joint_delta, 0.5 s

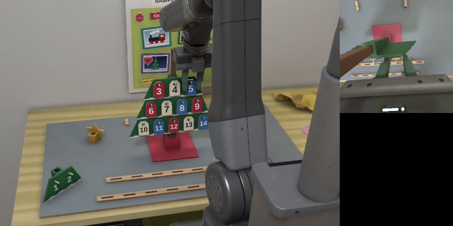R joints -7 24 94 -1 53 6, 522 -10 246, 15 0 -99, 3 -100 0, 30. Torso joints 504. Base. Camera -545 274 838, 83 -17 -53, -19 -98 1

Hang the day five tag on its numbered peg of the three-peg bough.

R500493518499453501515
